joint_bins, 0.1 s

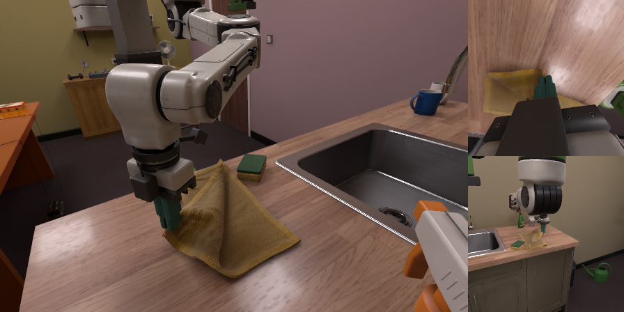R joints 13 81 95 52 -88 -81 8, 781 -425 964, -3 -1 -100, -96 -29 3, 3. Torso joints 503. Camera 1087 -566 1251, -62 63 -46, 73 69 -5

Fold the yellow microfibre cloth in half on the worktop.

126 128 126 128 126 127 127 13 128
